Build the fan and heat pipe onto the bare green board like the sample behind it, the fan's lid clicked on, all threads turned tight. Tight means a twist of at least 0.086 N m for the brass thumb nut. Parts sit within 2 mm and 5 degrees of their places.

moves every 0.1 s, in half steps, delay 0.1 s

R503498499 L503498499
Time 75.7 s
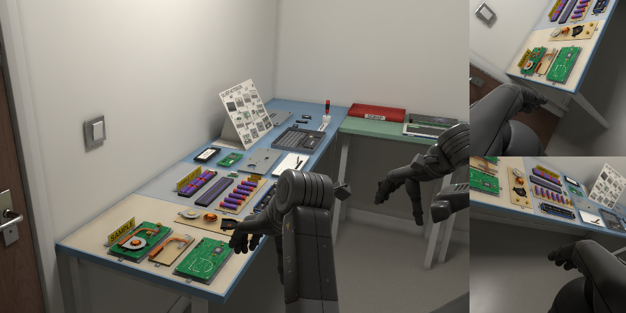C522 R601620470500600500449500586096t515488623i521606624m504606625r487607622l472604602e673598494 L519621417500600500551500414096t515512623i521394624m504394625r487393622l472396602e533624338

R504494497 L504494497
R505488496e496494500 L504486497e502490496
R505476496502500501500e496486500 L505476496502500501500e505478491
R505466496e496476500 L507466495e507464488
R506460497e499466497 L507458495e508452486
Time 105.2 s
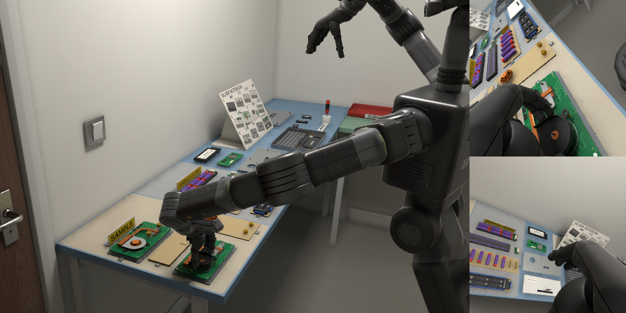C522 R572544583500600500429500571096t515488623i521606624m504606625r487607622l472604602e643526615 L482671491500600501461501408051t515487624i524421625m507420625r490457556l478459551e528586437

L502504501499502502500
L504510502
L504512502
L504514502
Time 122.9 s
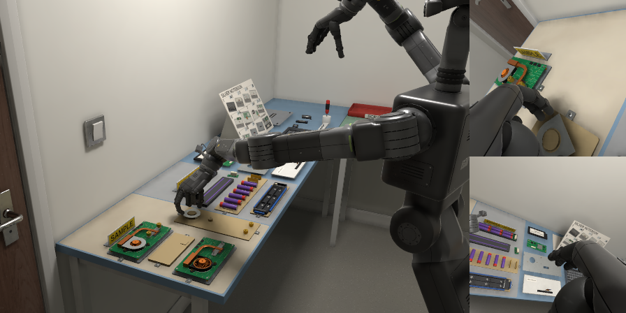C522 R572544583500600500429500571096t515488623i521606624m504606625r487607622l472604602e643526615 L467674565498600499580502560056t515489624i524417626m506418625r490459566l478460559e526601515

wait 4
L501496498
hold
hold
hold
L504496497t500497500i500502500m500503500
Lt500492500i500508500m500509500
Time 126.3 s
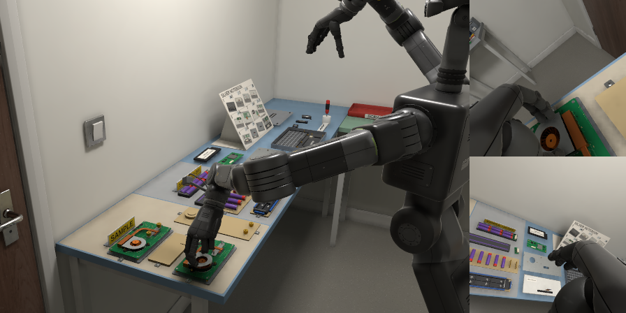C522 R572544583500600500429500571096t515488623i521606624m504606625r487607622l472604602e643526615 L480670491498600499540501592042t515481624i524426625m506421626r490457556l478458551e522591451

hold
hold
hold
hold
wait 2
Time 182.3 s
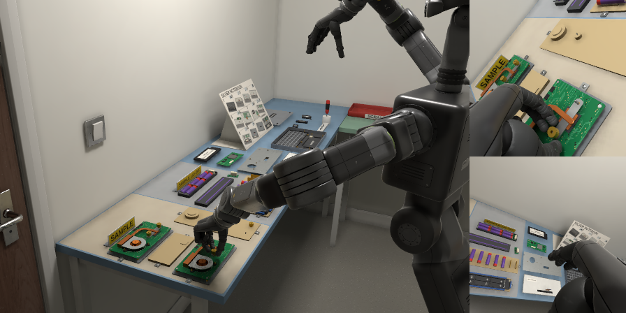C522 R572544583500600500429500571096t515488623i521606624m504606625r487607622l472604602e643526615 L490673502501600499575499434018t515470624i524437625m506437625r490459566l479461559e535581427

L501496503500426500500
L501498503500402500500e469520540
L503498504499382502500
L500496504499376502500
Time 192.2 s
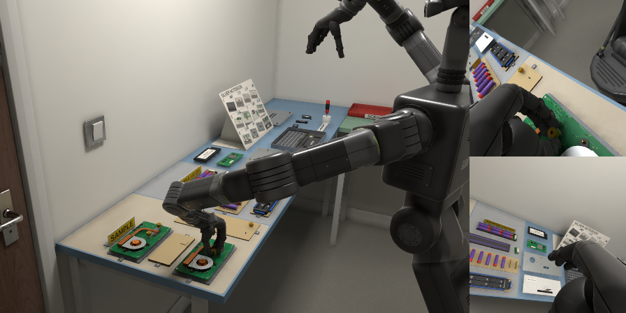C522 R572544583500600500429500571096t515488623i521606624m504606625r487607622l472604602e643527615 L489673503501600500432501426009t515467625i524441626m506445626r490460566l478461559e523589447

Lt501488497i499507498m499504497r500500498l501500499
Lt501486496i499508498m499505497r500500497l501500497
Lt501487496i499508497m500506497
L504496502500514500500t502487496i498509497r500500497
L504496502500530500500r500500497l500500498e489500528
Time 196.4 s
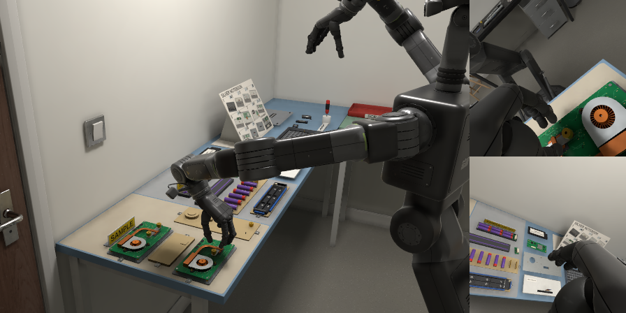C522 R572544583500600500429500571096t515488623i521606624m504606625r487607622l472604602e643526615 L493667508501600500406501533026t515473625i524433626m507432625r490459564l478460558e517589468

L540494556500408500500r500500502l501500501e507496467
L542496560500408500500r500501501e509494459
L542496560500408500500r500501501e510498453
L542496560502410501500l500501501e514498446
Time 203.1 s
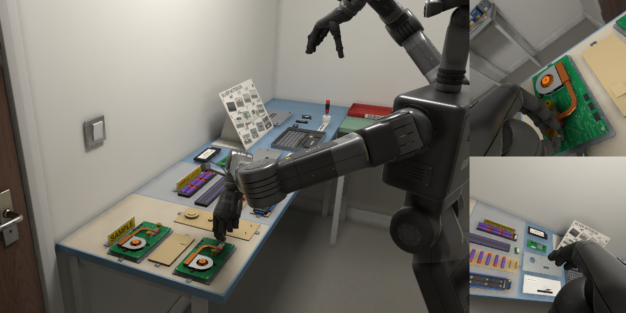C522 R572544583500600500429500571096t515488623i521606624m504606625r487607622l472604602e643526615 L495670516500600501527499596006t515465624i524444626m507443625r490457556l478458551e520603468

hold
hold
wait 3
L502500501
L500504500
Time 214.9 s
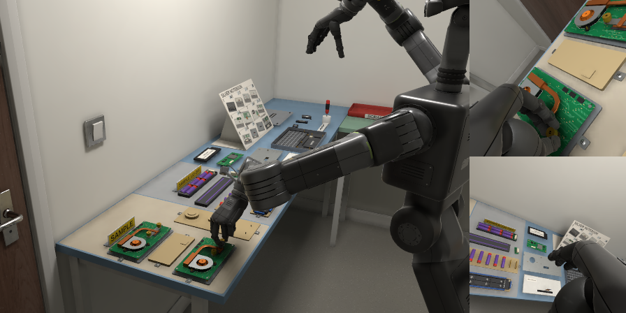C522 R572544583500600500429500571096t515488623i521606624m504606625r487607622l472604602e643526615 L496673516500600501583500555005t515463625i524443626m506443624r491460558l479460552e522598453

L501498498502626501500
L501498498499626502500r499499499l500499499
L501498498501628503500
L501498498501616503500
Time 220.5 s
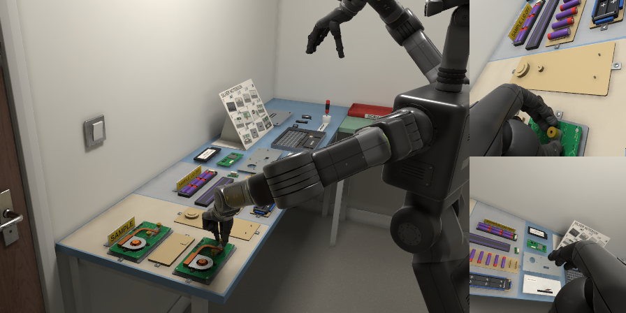C522 R572544583500600500429500571096t515488623i521606624m504606625r487607622l472604602e643526615 L496672515500600500542500409019t515470624i524436626m507437626r490460566l479460559e531584432

L502498501500444500500
L502498501500440500500
L501496503502438501500
L501496503500432500500
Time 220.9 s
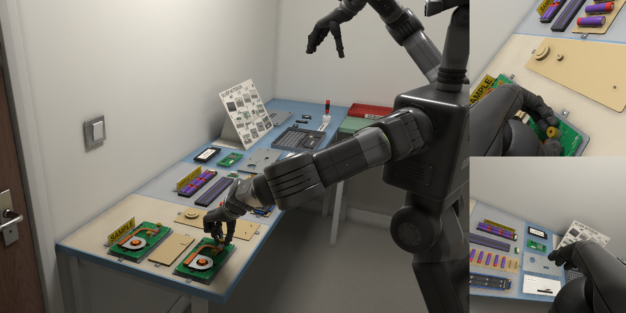C522 R572544583500600500429500571096t515488623i521606624m504606625r487607622l472604602e643526615 L496672515500600501572500430019t515470624i524436626m507437626r490460566l479460559e531585432

L502498501500410500500
L501498503500388500500e469532552
L503498504500374500500
L502496505500370500500
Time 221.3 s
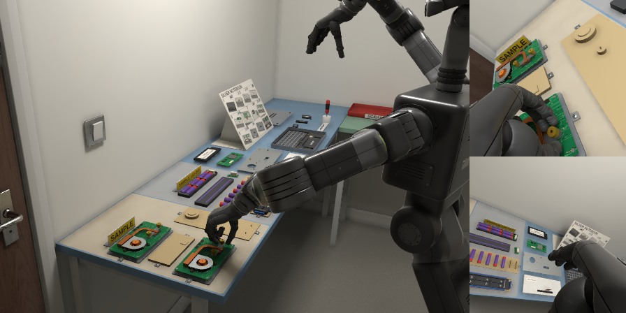C522 R572544583500600500429500571096t515488623i521606624m504606625r487607622l472604602e643526615 L496672515500600501599500489019t515470624i524436626m507437626r490460566l479460559e527590441

L504498502499370497500
L504500502499370497500
L504498502499370497500e480544594
L504498502498372499500
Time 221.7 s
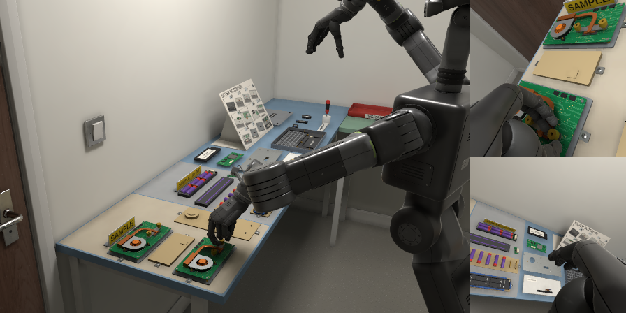C522 R572544583500600500429500571096t515488623i521606624m504606625r487607622l472604602e643526615 L496672516500600502575499566019t515470624i524436626m507437626r490460566l479460559e522600457

L502498501499372497500
L504500502499380497500
L504502502499406497500
L504504500498440499500e500512530
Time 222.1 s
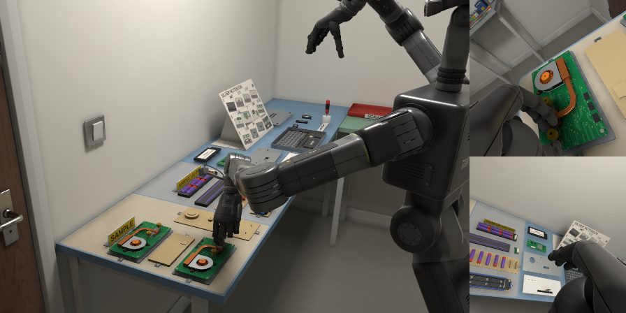C522 R571544583500600500429500571096t515488623i521606624m504606625r487607622l472604602e643526615 L496673516500600501504499600019t515470624i524436626m507437626r490460566l479460559e521607470

L503502499500472500500
hold
hold
hold
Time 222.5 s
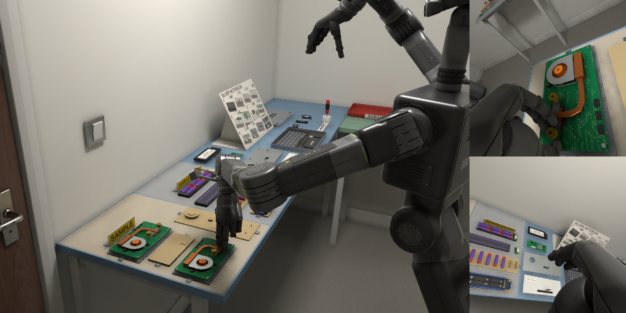C522 R572544583500600500429500571096t515488623i521606624m504606625r487607622l472604602e643526615 L496673516500600501496499600019t515470624i524436626m507437626r490460566l479460559e521607471

Li500503499m500502499
Lt500496500i500507499m500506499
Li500506500m500505500
Lt500496500i500504500m500504500
Lt500496500i500499500m500504500
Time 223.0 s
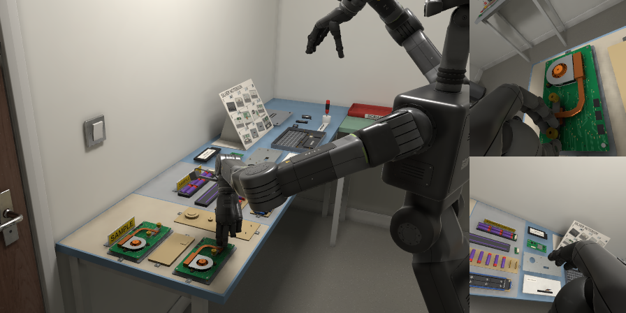C522 R572544583500600500429500571096t515488623i521606624m504606625r487607622l472604602e643526615 L496673516500600501496499600011t515467624i524441626m507441625r490460566l479460559e521607471

Lt500498500m500505500
Lt500497499i499503499m499501499
Lt501493498i499506499m499503498r500499498l500500498
Lt501494498i499505499m499502498r500500497
L502496501500512500500l501500497
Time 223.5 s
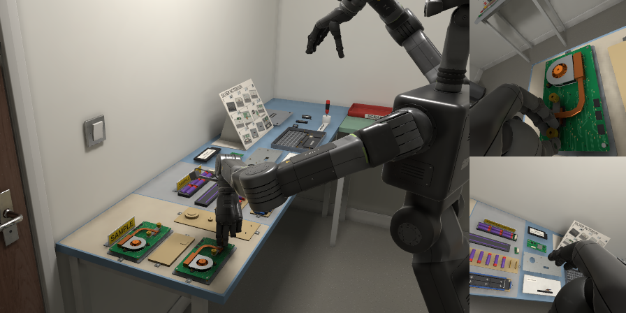C522 R572544583500600500429500571096t515488623i521606624m504606625r487607622l472604602e643526615 L496673516500600501496499600008t515465624i524442626m506443625r490460564l478460557e521607471

L502496501500528500500t501493498i499504499m500503499r500500497
L502496501500560500500i499505499r500500497l501499498
L503496499499594502500t500493498r500500497l500500498
L503496499501618503500i499505498r500500497l500500498
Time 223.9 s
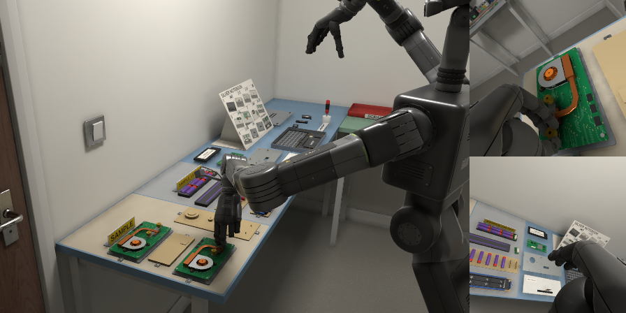C522 R572544583500600500429500571096t515488623i521606624m504606625r487607622l472604602e643526615 L496673516500600501531499595006t516465624i523442626m506443625r490460561l479460555e521605467

L504496497501626503500t500492497i499506497m500503498l500500498e505460425
L504496497500628500500t500490497m500504498r500499497l500499498
L503496499499628502500l500499498
L501494498499626502500i499506498
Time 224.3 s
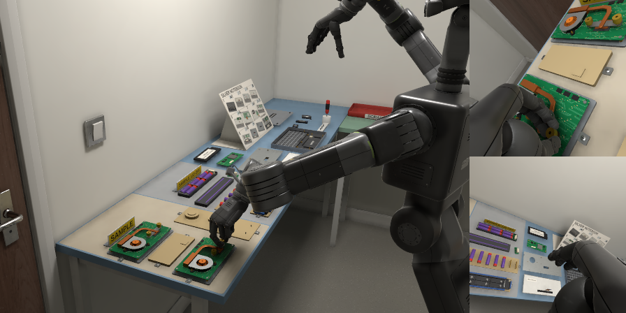C522 R572544583500600500429500571096t515488623i521606624m504606625r487607622l472604602e643526615 L496673516500600501591499542006t516464624i523443625m506444624r490459558l479459552e523598452

L501494498501626503500t499490496r499499499l500499499
L501496498502626501500r499499499l500499499
L501496498502624501500
L501496498502610501500
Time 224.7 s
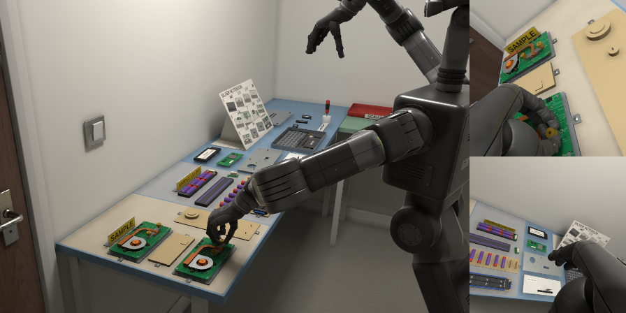C522 R572544583500600500429500571096t515488623i521606624m504606625r487607622l472604602e643526615 L496673515500600500593500462005t516464623i524443625m506444625r490458557l478458551e529589436

L501496498502586501500t498491497r500499499
L500496500502568501500
L500496500500560500500
L500496500500556500500
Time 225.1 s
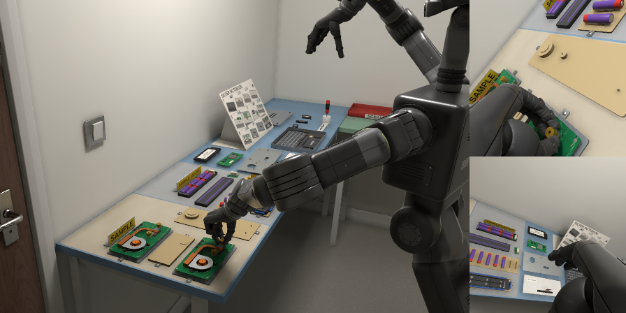C522 R572544583500600500429500571096t515488623i521606624m504606625r487607622l472604602e643526615 L496673515500600500562500422005t515463623i524443625m506443625r490458556l478458551e532585432

L500496500500552500500
L500496500502550501500
L500496500500548500500
L500496500500548500500
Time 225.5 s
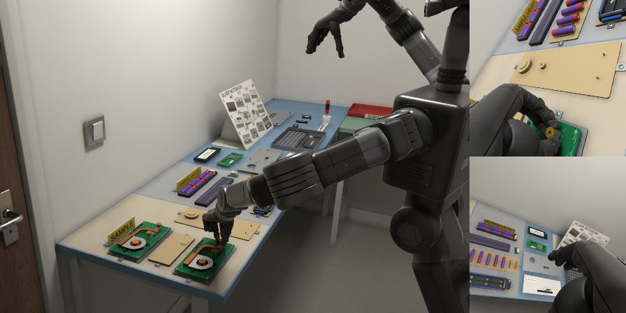C522 R572544583500600500429500571096t515488623i521606624m504606625r487607622l472604602e643526615 L496673515500600501534501406005t515464623i524442625m506443625r490458556l478458551e531584432

L500496500500552500500t498493498r500499500
L500496500499560502500t498492498i499507498
L502496501501570503500
L502496501502576501500e477516538
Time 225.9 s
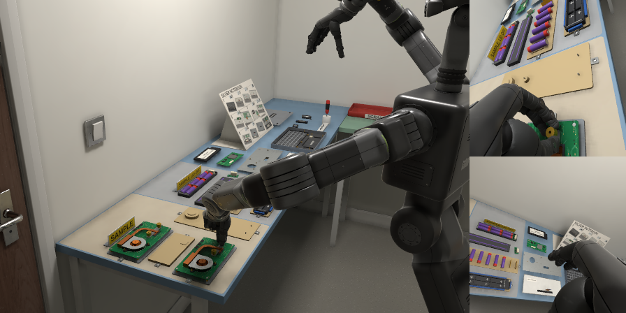C522 R572544583500600500429500571096t515488623i521606624m504606625r487607622l472604602e643526615 L495673515500600500498500400005t515464624i524443625m506443625r490457556l478458551e529587436

L502496501500592500500
L501496503500610500500
L501496503499624502500
L501496503500628500500
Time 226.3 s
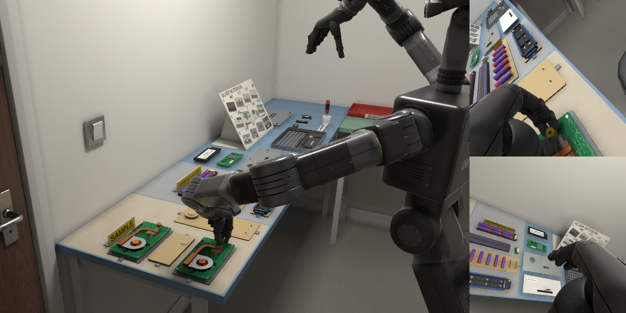C522 R572544583500600500429500571096t515488623i521606624m504606625r487607622l472604602e643527615 L495673515500600501436501423005t514464624i524443625m506443625r490457556l478458551e523592448

L501496503499628502500
L504496502499628502500e472516610
L504496502499628502500
L504496502496628503500
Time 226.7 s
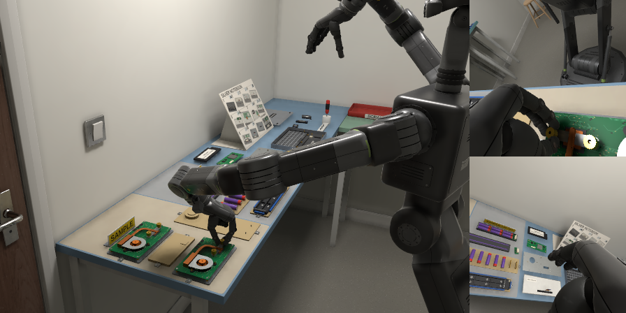C522 R571544583500600500429500571096t515488623i521606624m504606625r487607622l472604602e643526615 L495673516500600502400500494005t514464624i524443625m506443625r490457556l478458551e518595466

L504496502496630503500
L504496502498628504500e493490553
L504496502499614502500t500491497
L504496500499596502500
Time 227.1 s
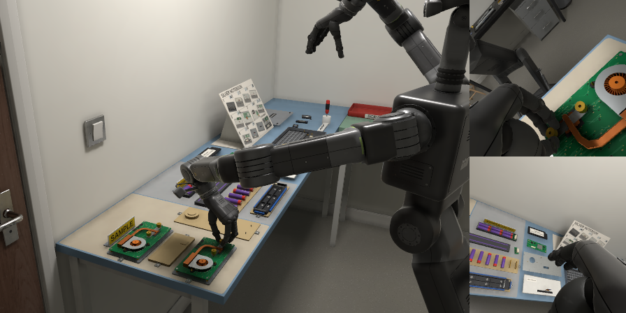C522 R572544583500600500429500571096t515488623i521606624m504606625r487607622l472604602e643526615 L495673516500600502426499567005t514464624i524443625m506443625r490457556l478458551e517594477

L504496500497562501500
hold
L504496502499508502500
Lt499495498i498505498m500502499
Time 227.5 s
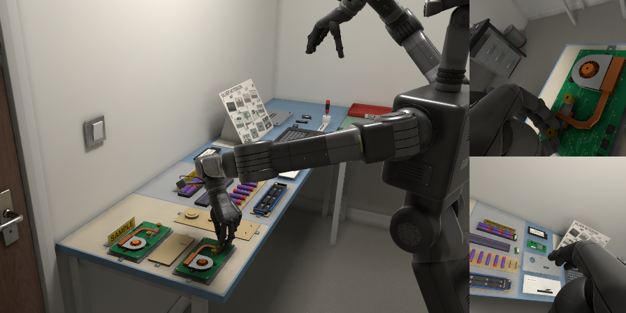C522 R571544583500600500429500571096t515488623i521606624m504606625r487607622l472604602e643526615 L495673516501600501447500585005t515464624i524443625m506444625r490457556l478458551e516594478

hold
L503494499500496500500t500497499i499503499m500501500
L502494501500490500500t500499500i500501500
L502494501500482500500t500501500i501500500m500499500
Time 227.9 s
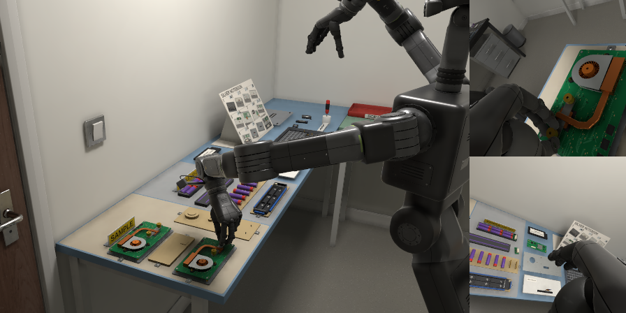C522 R572544583500600500429500571096t515488623i521606624m504606625r487607622l472604602e643526615 L495673516500600501445499583007t514465624i524442626m506443625r490457556l478458551e516594478

L502492501500470500500t500501500i500499500m500499499
L503492499500450500500t500502500i500498499m500498499
L503494499500418500500t500503500i500498500m500498500e501504485
L501498498500390500500i500497500m500497500
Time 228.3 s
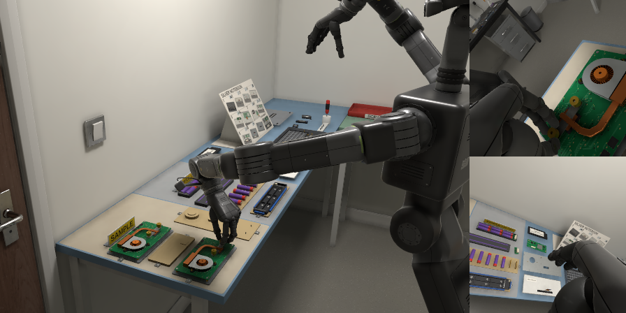C522 R572544583500600500429500571096t515488623i521606624m504606625r487607622l472604602e643526615 L495672516500600501422499563012t514467624i524440625m506441625r490457556l478458551e517595477

L501498498500376500500
L502498496501372498500i500497500m500498500r500501502l500501501
L502496496501372498500t501501500m500498500r500500504l501502505e511494417
L502498496501372498500r500501505l500501503
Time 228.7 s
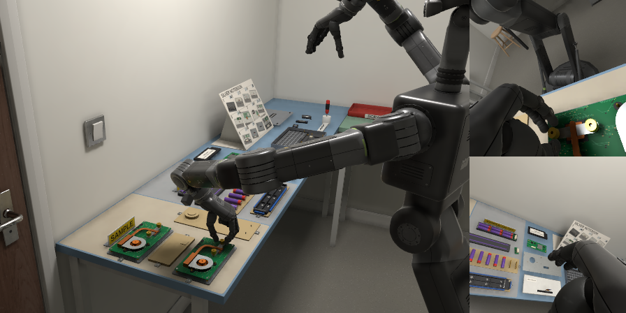C522 R571544583500600500429500571096t515488623i521606624m504606625r487607622l472604602e643526615 L495672516500600501401500486016t514468624i524437626m506438625r490458558l478459552e518596465

L504496497500372500500i499500500r500501503l501501506
L504496497500372500500r500503504l500501504
L504496497502372501500
L505496498503378499500r500502503l500500502
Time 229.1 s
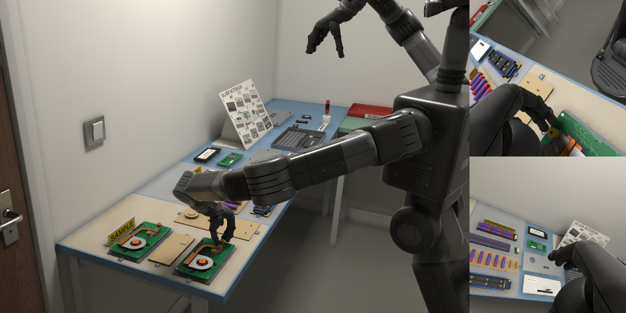C522 R572544583500600500429500571096t515488623i521606624m504606625r487607622l472604602e643527615 L495672515500600500444500417017t515469624i523437626m506437625r490460563l478461558e524592446

L505496498503394499500r500500502l501500501
L504498500502410501500
L504498500499422502500r500499501
L504498500500434500500r500499501
